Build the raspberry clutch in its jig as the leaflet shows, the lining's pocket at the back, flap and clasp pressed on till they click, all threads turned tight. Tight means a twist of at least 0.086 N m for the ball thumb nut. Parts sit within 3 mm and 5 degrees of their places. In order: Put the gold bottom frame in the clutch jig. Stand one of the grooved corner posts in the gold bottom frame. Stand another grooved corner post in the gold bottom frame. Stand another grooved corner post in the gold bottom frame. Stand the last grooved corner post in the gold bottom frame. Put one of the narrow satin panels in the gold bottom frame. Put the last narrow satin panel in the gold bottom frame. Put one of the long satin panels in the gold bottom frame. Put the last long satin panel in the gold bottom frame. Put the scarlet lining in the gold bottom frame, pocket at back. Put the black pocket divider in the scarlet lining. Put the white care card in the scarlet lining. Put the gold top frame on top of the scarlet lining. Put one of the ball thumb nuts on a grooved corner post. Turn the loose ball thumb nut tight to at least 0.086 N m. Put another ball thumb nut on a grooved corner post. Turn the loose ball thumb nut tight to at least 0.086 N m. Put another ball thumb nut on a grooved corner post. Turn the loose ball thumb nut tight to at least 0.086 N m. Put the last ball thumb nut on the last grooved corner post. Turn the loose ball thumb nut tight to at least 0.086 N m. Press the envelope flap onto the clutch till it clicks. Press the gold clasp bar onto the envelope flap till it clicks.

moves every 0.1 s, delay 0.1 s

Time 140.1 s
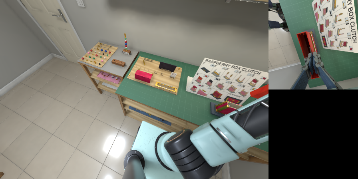C559 R692593310499600500540501592001e609536282

R500561501
R499553502
R499539501
R499523501
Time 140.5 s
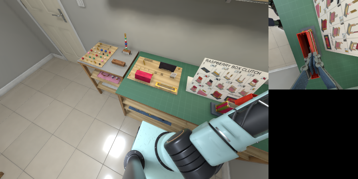C559 R692618309500600499540501592001e608536284

R499510501
hold
hold
hold
R499501500
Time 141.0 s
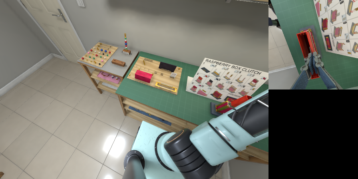C559 R692622309500600499540501592001e608537285

R499503500
R499505500
R499506501
R500506501
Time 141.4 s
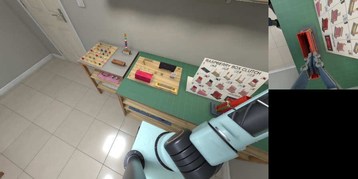C559 R692624309500600499540501592001e608537285

R500505500
R500505500
R500506500
R500506500
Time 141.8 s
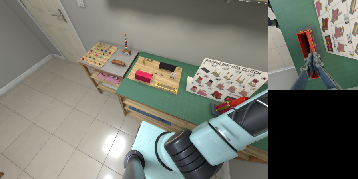C559 R692626310500600499540501592001e609538285

hold
hold
hold
R500509500
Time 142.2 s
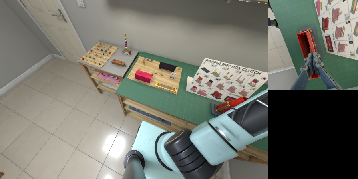C559 R692627310500600499540501592001e609538285

R500520500
R501527500
R501528500
R500529499
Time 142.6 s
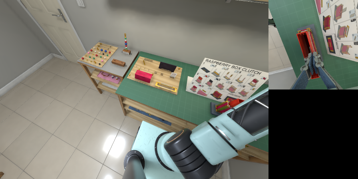C559 R692636310500600499540501592001e610540286

R500528500
R500521500
R500513500
R500506500
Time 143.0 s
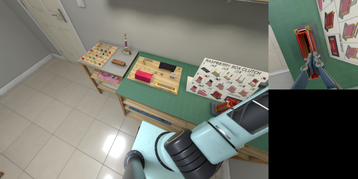C559 R692647309500600499540501592001e612544287

hold
hold
hold
R500500500500500500510
R500500500500500500506
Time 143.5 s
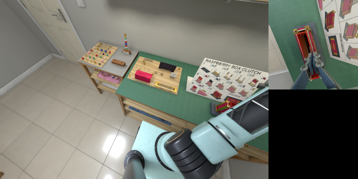C559 R692648309500600499540501592001e613545288

hold
hold
R500494500
R500483500
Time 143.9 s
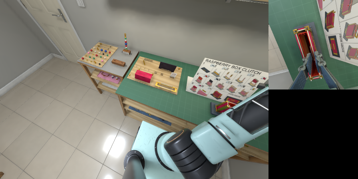C559 R692648309500600499540501592012e612545288

R500467500
R499451500
R499440500
R498436501
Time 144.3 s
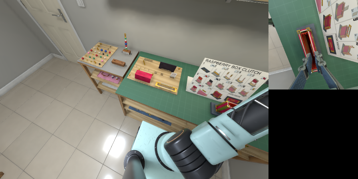C559 R692631310501600499540500592012e609538285

R491441509
R478453523
R466469537500500500514
R458487545
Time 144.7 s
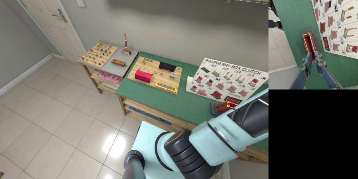C559 R687609314501600500540500592012e604532285

R455499548501500501500
R455503549
R455502548
R455502549501500500500
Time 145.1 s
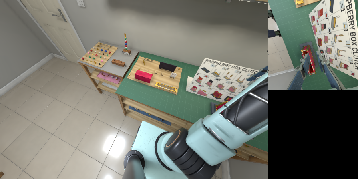C559 R669607334501600501540499592026e591526292

R455503548
R456502547
R456502548501500500500
R456502548
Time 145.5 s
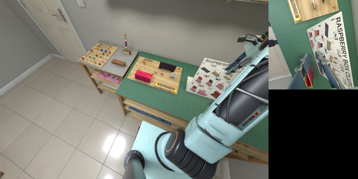C559 R649607356501600501540498592026e581524298

R455503548503499499500
R455503549507499497500
R455502550510500495500
R455501550511500495500
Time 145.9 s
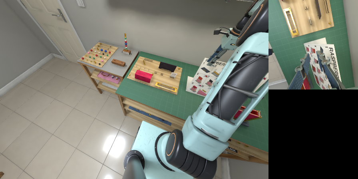C559 R627609379505600508539491591026e569524305

R455502549512500496500
R456502548512500497500
R455502549512500498500
R455503550512499498500
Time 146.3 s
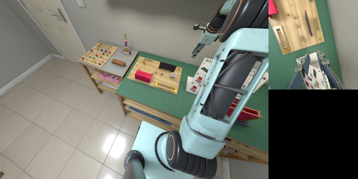C559 R610609398510597522539476589026e561523307

R457510548511499499500
R461522543509499501500
R472529532502500502500
R488527515494500503500
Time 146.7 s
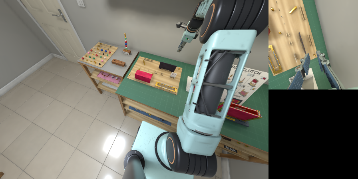C559 R591614419511592537538462585026e554527313

R497523504489500503500
R500521500487500504500
R499522500486499504500
R499522501486499504500
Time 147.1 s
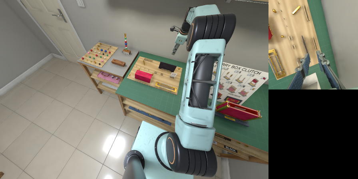C559 R587625422506597523539477589026e556541324

R499527500488500503500
R499543500492500502500
R499551500497500501500
R500542500
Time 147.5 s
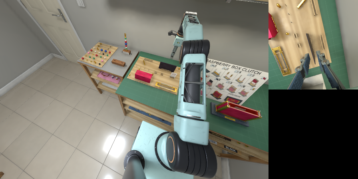C559 R587638422502600506539494592026e562564333

R500524501
R500510501
R500503500
hold
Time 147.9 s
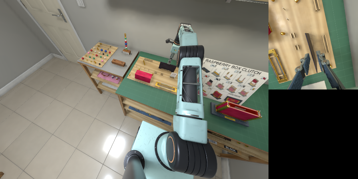C559 R587651422502600505540495592026e562569335

hold
R500500500500500500513
hold
hold
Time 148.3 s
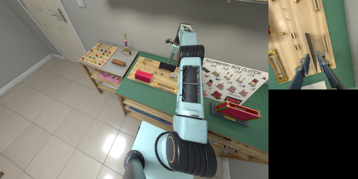C559 R587651422502600505540495592027e561568335

hold
R500502500
R501507501
R501512501
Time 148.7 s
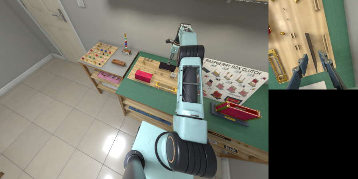C559 R587651422502600505540494592039e561568335

R500513501
R499509499
R499504498
R499501497
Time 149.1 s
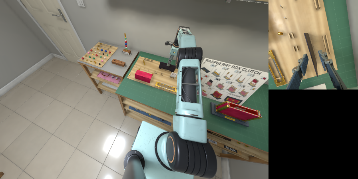C559 R587656422502600505540495592039e562571335

hold
hold
R500500500
R500500500500500500461
hold
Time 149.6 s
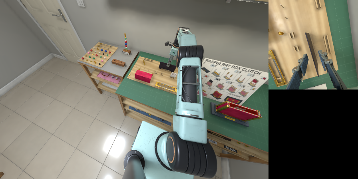C559 R586656422502600505540495592039e561569335

hold
hold
hold
hold
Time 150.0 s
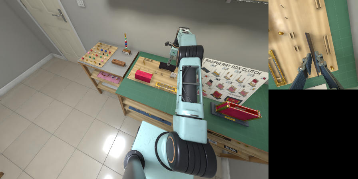C559 R586656422502600505540494592007e561569335

hold
hold
hold
hold
R500489500
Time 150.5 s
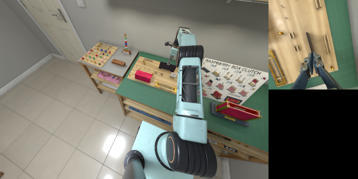C559 R586656422502600505540494592003e561569335

R500476500
R500458499
R500447500501500500500
R500453500505500499500
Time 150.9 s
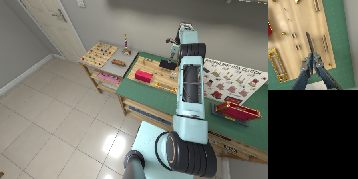C559 R586643422502600506540494592003e561562333

R500468500511500497500
R500475500514500496500
R500474500515500496500
R500474500514500497500
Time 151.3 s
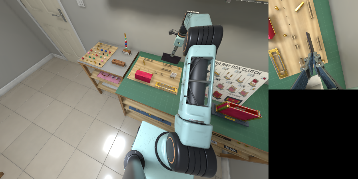C559 R587630422505598520539480590003e557544326

R500462500514500497500
R500446501513500496500
R500434500509500497500
R500435499
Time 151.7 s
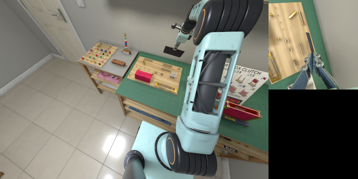C559 R586609423511590542537457583003e552524310

R502437498
R505438495498500500500
R516451482495500500500
R531471466491500501500
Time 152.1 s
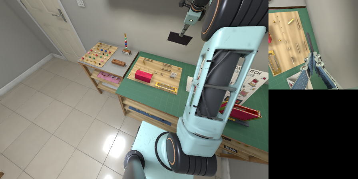C559 R587584421511590542537457582003e552522308

R541491456488501502500
R544505451487501502500
R543514451487500502500
R544515450487500503500
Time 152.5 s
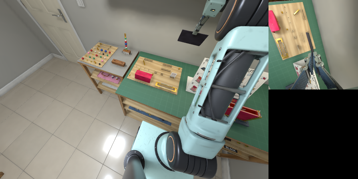C559 R605578402509596526538473588003e561521304

R544514450487500504500
R544514450488500504500
R543513452490500504500
R543513451492500504500
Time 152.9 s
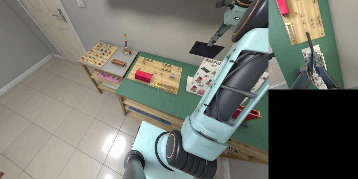C559 R621584383505599511539488591003e568522303

R543513451494500503500
R542513452
R543512452
R543512452
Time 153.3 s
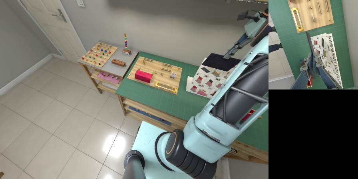C559 R640589362500600502539498592003e577522298

R543512453499501500500
R544513452
R544513452
R543512452499500499500
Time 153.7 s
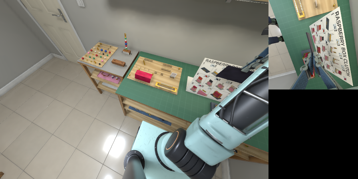C559 R659595341500600501540499592003e586522291

R542512453
R543513453499500500500
R542517454499500500500
R539523456
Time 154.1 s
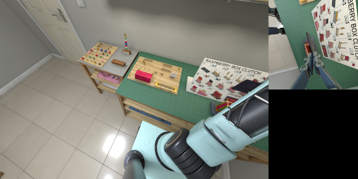C559 R678600320499600501540500592003e597526286

R527534470
R514546486
R504544497
R500530500
